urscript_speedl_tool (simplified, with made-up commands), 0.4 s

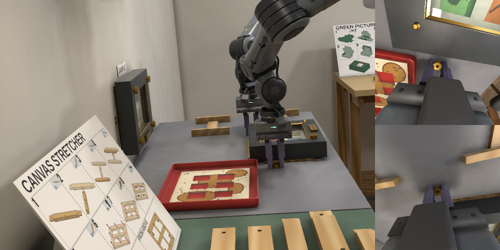R 180 456 1843, 0 100 0, 100 0 -9, 20. L 200 455 1458, 0 100 0, 100 0 -9, 21. Base. Camera 1349, -2 22 98, 100 10 0

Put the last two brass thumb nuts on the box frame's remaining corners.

right: speedl(in_tool([0.000, 0.000, -0.068, 0.00, 0.00, 0.00]), a=5)
right: rq_move(255)
left: speedl(in_tool([0.001, 0.001, -0.067, 0.00, 0.00, 0.00]), a=5)
left: rq_move(255)
set_base([0.000, 0.000, 0.000])
